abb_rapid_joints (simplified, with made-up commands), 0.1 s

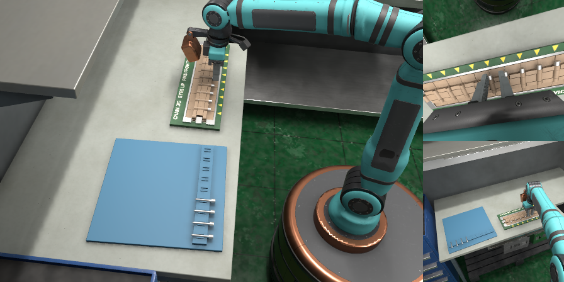R joints 27 -2 105 0 77 -19, 567 -264 50, -1 0 -100, 15 99 0, 23. Camera 684 813 896, -7 -68 -73, -100 6 5
MoveAbsJ [27.5,-1.9,105.0,-0.3,77.3,-18.5], v10, fine, tool0;
g_MoveTo 23.1;

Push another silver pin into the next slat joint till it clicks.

MoveAbsJ [22.1,-3.9,105.9,-0.2,78.6,-13.1], v300, fine, tool0;
